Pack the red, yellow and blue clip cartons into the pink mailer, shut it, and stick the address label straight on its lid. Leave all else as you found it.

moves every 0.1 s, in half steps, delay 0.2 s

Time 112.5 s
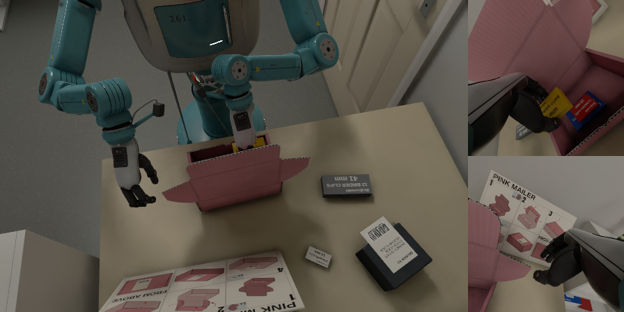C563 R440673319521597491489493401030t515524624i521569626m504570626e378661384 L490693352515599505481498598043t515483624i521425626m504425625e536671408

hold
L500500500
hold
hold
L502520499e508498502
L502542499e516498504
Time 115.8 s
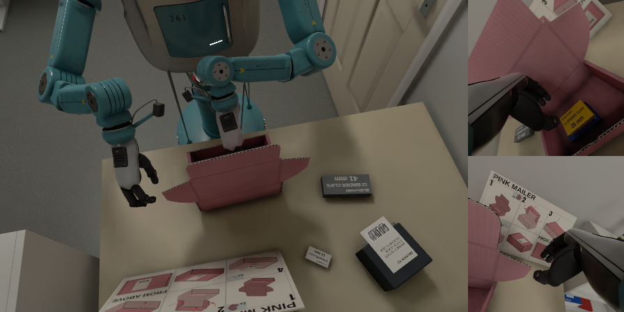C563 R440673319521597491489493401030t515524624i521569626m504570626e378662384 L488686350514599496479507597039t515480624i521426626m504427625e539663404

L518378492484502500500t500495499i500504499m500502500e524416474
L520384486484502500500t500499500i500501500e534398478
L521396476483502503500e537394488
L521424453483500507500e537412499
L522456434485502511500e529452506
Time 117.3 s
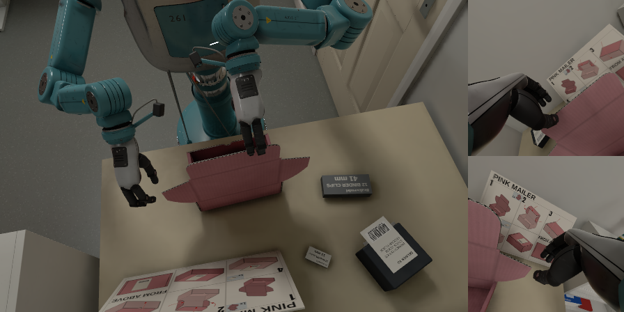C563 R440673319521597491489493401030t515524624i521569626m504570626e378661384 L497648332507595470479531593030t515475624i521431626m504431625e550637400

L500534500
L500530500
L500518500
hold
hold
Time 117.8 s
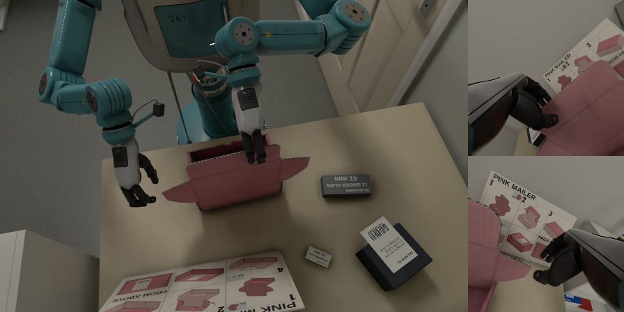C563 R440673319521597491489493401030t515524624i521569626m504570626e378661384 L497656332507595469479532593030t515475624i521431626m504431625e551642401

Lt500498500i500504500m500502500
Lt500496500i500506500m500504500
Lt500496500i500506499m500504500
Lt500496500i500506499m500504500
Lt500496500i500505500m500504500
Lt500496500m500504500
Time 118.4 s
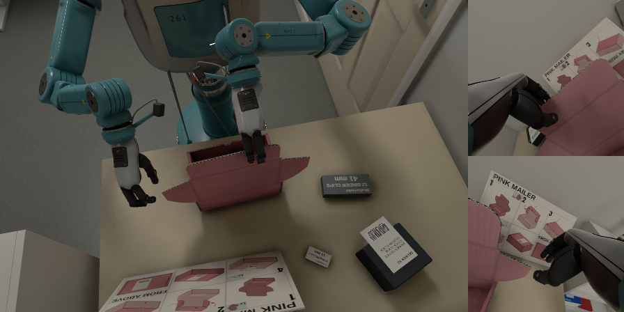C563 R440673319521597491489493401030t515524624i521569626m504570626e378661384 L497656332507595469479532593021t515472624i521437625m504435625e551642401

Lt500496500i500504500m500504500
Lt500496500i500505500m500504500
Lt499496500i500505500m500505500
Lt499496500i500505500m500505500
Lt500496500i500505500m500505500
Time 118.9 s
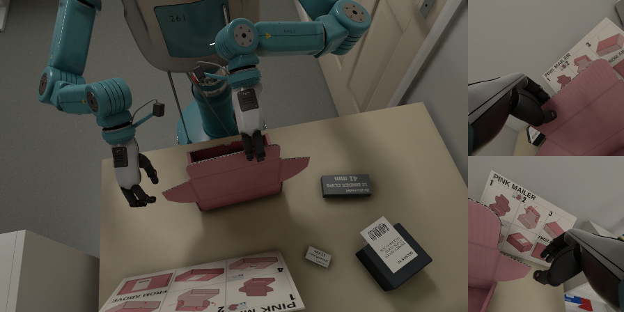C563 R440673319521597491489493401030t515524624i521569626m504570626e378661384 L497656332507595469479532593009t516466624i521444626m504441625e551642401

Lt500496500m500505500
Lt500499500i500502499m500502500
Lt501495498i499505498m500500499
Lt501489496i499508497m501501499
Lt502485495i499510496m501503498
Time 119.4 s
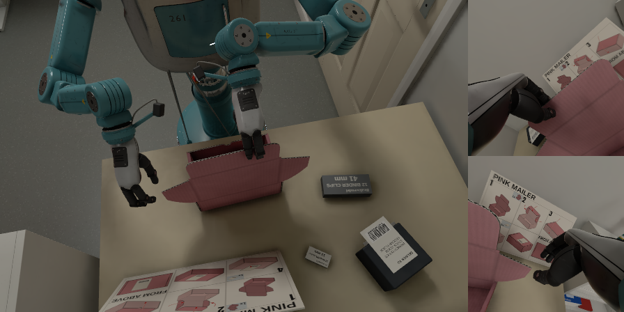C563 R440673319521597491489493401030t515524624i521569626m504570626e378661384 L497656332507595469479532593001t515463625i521447626m504447625e551642401

L499500503
L497502511487500498500i499511496m500504498
L496504521474500494500t501487495
L494508526467500491500e518518515
L494510529464500491500e515518514
L493514527464500491500
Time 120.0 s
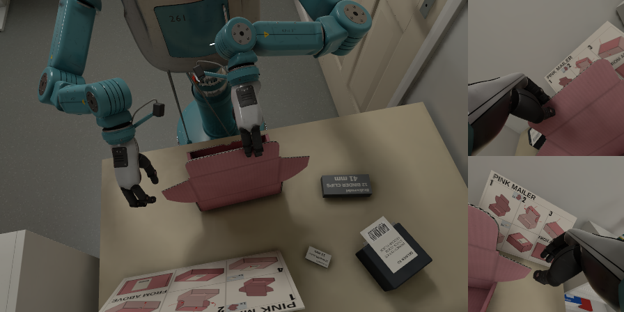C563 R440673319521597491489493401030t515524624i521569626m504570626e378661384 L497656335509590458480543588000t515461624i522448626m504447625e554644403

L494518526465500492500
L493522525465500492500
L494526522465500492500
L495532519466500490500
L497536518466500490500e500530512
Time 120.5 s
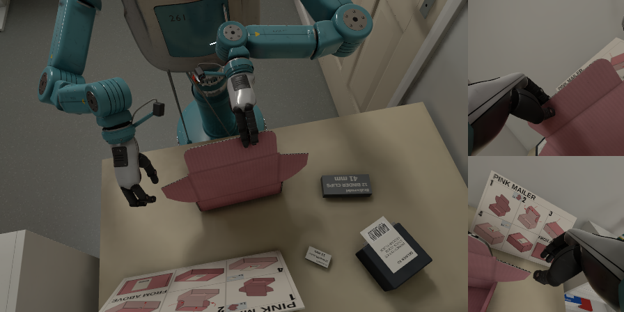C563 R440672319521597491489493401030t515524624i521569626m504570626e378661384 L495658341515571431483570569000t515461624i522448626m504447625e556651407

L497538515466500490500e497528511
L498540513465500492500t502489496i498513494e495532512
L497544511465500492500
L499548510467500491500e488546519
L499548505467500491500e486554524
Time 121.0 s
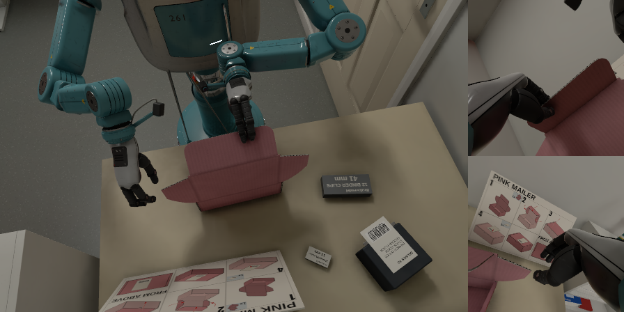C563 R440673319521597491489493401030t515524624i521569626m504570626e378662384 L494664345519544412489590543000t515460623i521447626m504446625e554659409

L499548503466500490500e483556526
L500546500466498490500e478552526
L501546497468500493500t502488496i499512496m500503499e476548526
L502544492475500493500e478542522
L503538489483500494500e480530514
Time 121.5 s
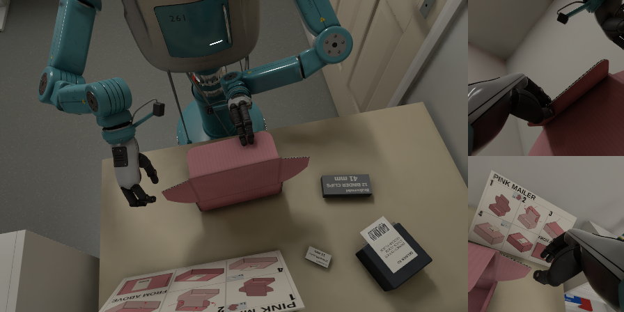C563 R440672319521597491489493401030t515524624i521569626m504570626e378661384 L494673347522513403496599512000t515461624i521448626m504447624e550673416

L502524492
L500514496499500498500
hold
hold
hold
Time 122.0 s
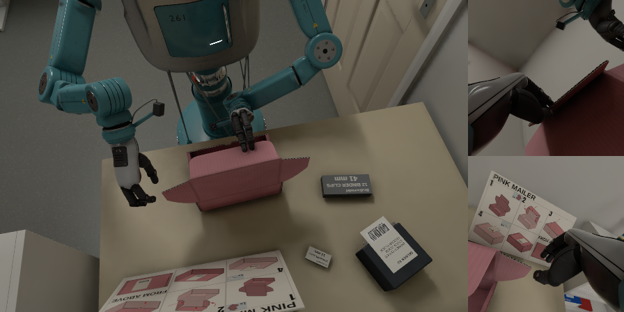C563 R440672319521597491489493401030t515524624i521569626m504570626e378661384 L494677346522500402499600500001t515462624i522447626m504446625e547676417

L500498500513500502500t501493498i499507498m500502500
L499490503520500502500t501500500i500501500m500501500
L499484503523500503500t500501500i500499500m500499500
L500480500523498503500t500501500i500498500m500498500
L500478500524498505500t500502500i500498500m500497500
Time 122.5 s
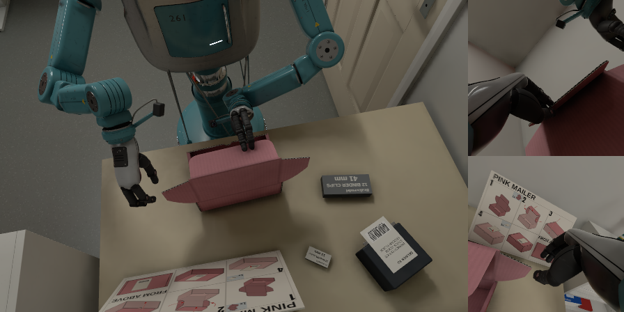C563 R440673319521597491489493401030t515524624i521569626m504570626e378661384 L494676346521508403498600508003t515463625i522446627m504446625e550675418

L499476498524500505500t500503500i500498500m500497500
L501478497524500505500t500508500i500486500m500491500
L501476495521500504500t500512500i500481498m500485499e510480490
L503476494521500504500t500509500i499483497m500486500
L503476494521500504500i499496499m500490500
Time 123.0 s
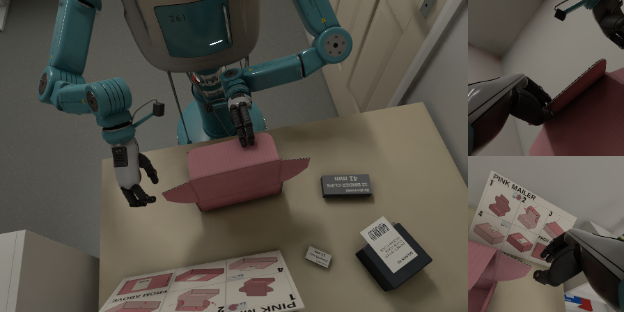C563 R440673319521597491489493401030t515524624i521569626m504570626e378661384 L494671346521529407494596529017t515469625i522436627m504437625e553672417

L501478497519500505500t500501500i499503500m500499500
L498478504516500504500i500505501m500504500
L496474521511500503500i500503500
L497466534508500502500
L514460531516498507500i500501500e509484495
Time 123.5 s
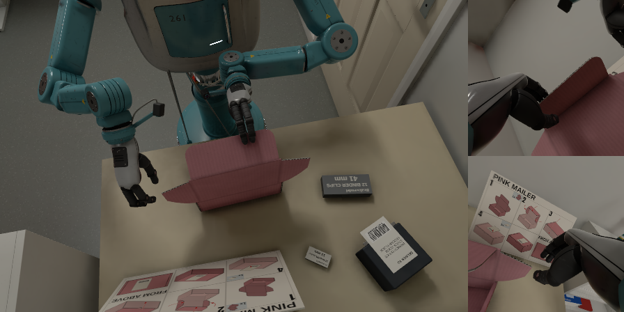C563 R440673319521597491489493401030t515524624i521569626m504570626e378661384 L494665346520545413490589544032t515476625i521429626m504429625e554669415

L536454518527494514500e519472493
L564448502542490524500e530462496
L586448492553490532500e541452504
L593468485554490533500e546458512
L591498477554490533500e542472520
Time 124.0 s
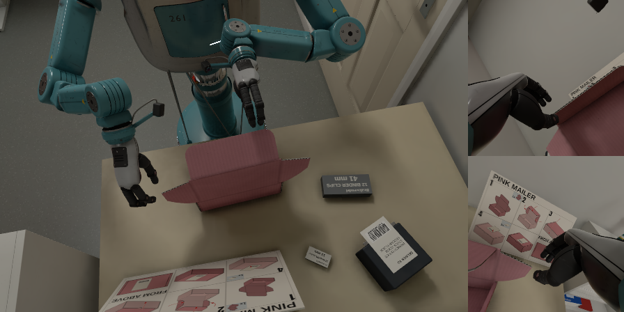C563 R440673319521597491489493401030t515524624i521569626m504570626e378661384 L501656352517564425479577560030t515476625i521431626m504431625e558663414

L585538467550490534500e532492528
L578566459546488531500e527506531
L573580458539488528500
L565576460536490526500
L549562469527494519500
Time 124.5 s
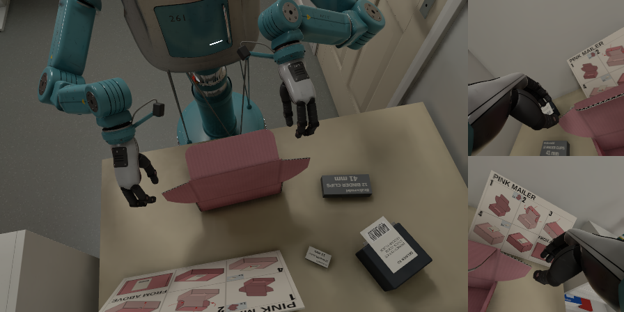C563 R440673319521597491489493401030t515524624i521569626m504570626e378661384 L525662345496594467454527584030t515476625i521431626m504431625e569658421

L533542481517496513500
L516520491
L505506497503498501500
hold
hold
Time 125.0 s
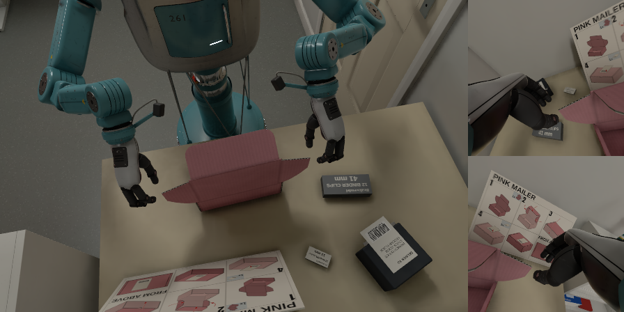C563 R440673319521597491489493401030t515524624i521569626m504570626e378661384 L535674340484597484448505585030t515476625i521431626m504431625e569660422

hold
R513512502 L487510498497502499500
R524526505 L475522496495502499500
R529534506 L471528494
R526530506499500498500 L474526494
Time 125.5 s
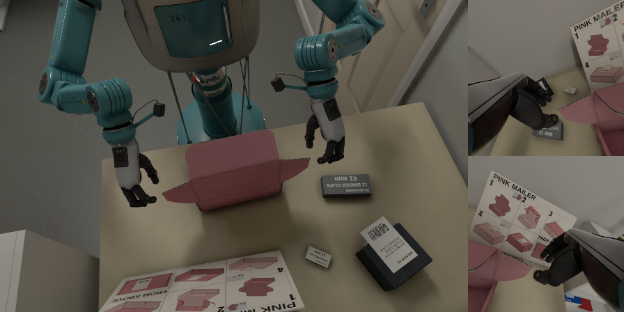C563 R442674319521597491489493401030t515524624i521569626m504570626e380663384 L533675340485597483448506585030t515476625i521431626m504431625e568661422

R524528505 L476528495
R522526506t500503500i500496500m500496500 L479526496t500497500i500503500m500502500
R514516504t500505500i500494500m500494500 L489514497t500495500i500506500m500504500
Rt500505500i500494500m500494500 L496504498t500495500i500506500m500505500
Rt500505500i500494500m500494500 Lt500495500i500506500m500505500
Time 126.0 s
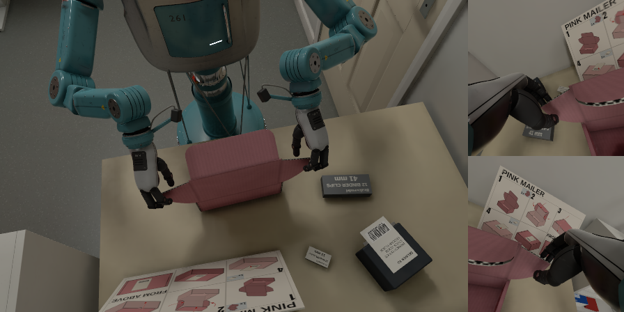C563 R448682321522597491489493401027t515526624i521567626m504568626e383666386 L527682338485597482448508585027t515474625i521432626m504432625e564664421

Rt500504500i500494500m500494500 L498500501t500495500i500506500m500505500
Rt500504500i500494500m500494500 Lt500495500i500506500m500505500
Rt500504500i500494499m500494499 Lt500495500i500506500m500505500
Rt500504500i500494499m500493499 Lt500495500i500506500m500505500
Rt500505500i500494500m500494500 Lt500495500i500507500m500505500
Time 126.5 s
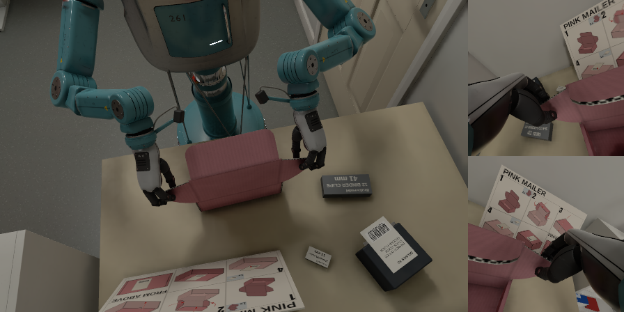C563 R448682321522597491489493401012t515532624i521559626m504559626e383666386 L526682338485597482448508585012t515467625i521441626m504439625e564665421

Rt500503500m500499500 Lt500495500m500505500
Rt500504499i500499499m500499499 Lt500497499i500503499m500501500
Rt501510496i499497497m501496497 Lt501491496i499506497m500502498
Rt501516494i499494496m501493496 Lt501485494i499509496m500504497
Ri499493496 Lt501483493i499510495m501506497
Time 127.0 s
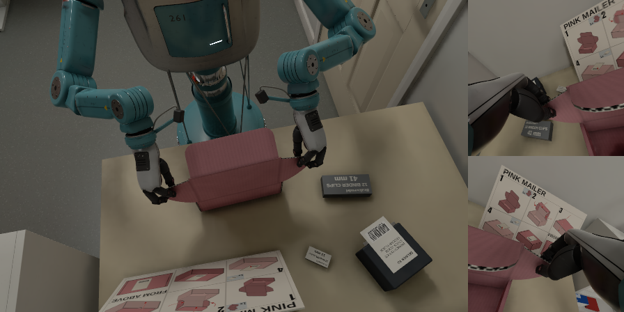C563 R448682321522597491489493401002t515536625i521551625m504555626e383666386 L526682338485597482448508585002t515463625i521449626m504443626e564665421

R500500500500502500500m500492497 L501500502498498501500
R497500506501510495500i500494498 L500500507499490505500i499510496
R495500515503518489500t502515495m500493497 L499500514498482513500t502485495
R494500522504524484500 L494500522497476518500
R497500527504530479500 L492500526493472520500e500514512
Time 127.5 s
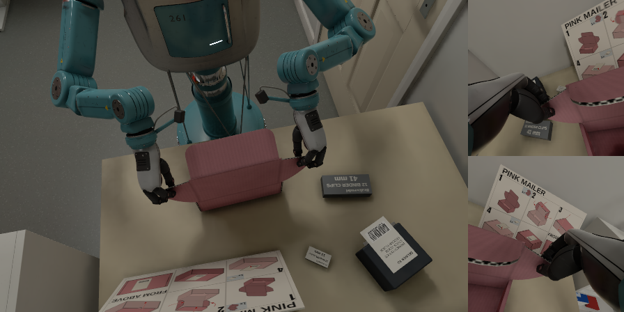C563 R448682322524597490484494401000t515538624i521550624m504554626e383668386 L526682339483597481444507583000t515460624i521449625m505444625e564666422

R503502529503532477500 L489502525493470520500
R507502528501532478500e506522515 L485500522493468520500
R509502527500532477500 L480500521491468521500
R514502529499532478500 L474502520489468520500
R517502529496530477500 L472504519486468520500t505486494m500507497
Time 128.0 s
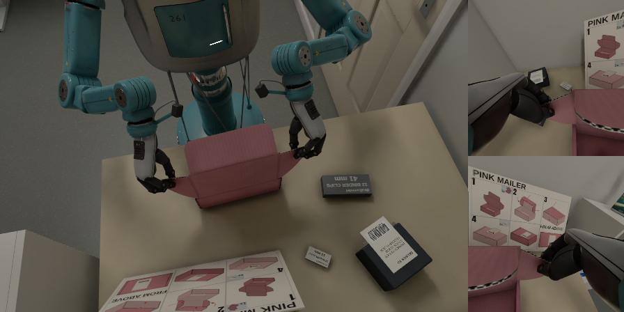C563 R448682327537592485460501408000t514538624i521550624m504555626e384673390 L524683344474592471426500567000t514460624i521449625m505443625e563670424

R521502527494530478500t504513495i499492496 L469504518485468518500
R521504527491532477500 L468504516482470517500i498512495
R523506528489532477500i499489495m500496498 L468506516480470517500
R524508530486530476500m500498499 L468508516476470514500
R524510530481528476500 L468510516473470513500t505486495m500504499
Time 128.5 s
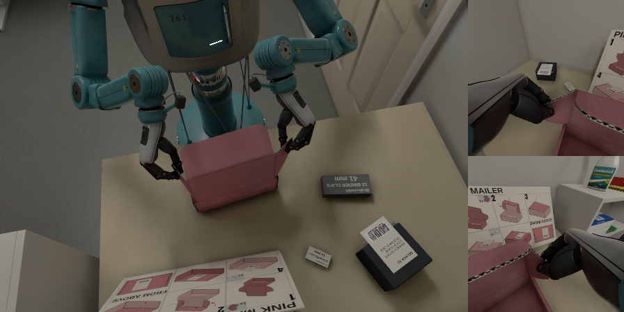C563 R452683334548581466434508426000t516539624i521553625m504551624e390682397 L517683349471581449409492540000t514460623i520448626m505445624e555680427

R523512531475526477500t500514495i499490496e512532537 L468514516469474511500
R521516532472522479500 L472518519466478508500e478530526
R515520530468514481500t498513495i498488495 L475522521464484505500e487530538
R511524531467508482500 L481526523463490501500i500514494m499500500e487534554
R506528531466504485500 L484530523464496498500e489534564
